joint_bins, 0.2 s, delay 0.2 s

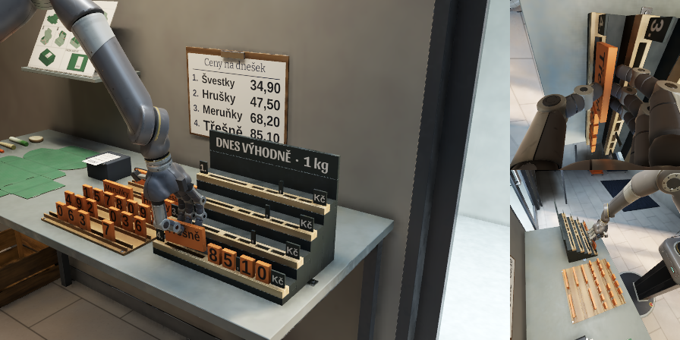R joints 8 47 -34 110 57 39 -114, 535 -296 956, 23 0 -97, 94 25 22, 7, tips 0 0 170, 30 39 178, 0 30 179, -30 37 178. Torso joints 903. Camera -56 -1275 1517, 61 71 -34, 76 -65 0

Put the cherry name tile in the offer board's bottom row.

127 130 129 129 134 121 128 0 128 128 128 128 128 128 128 128 128 128 128 128 128
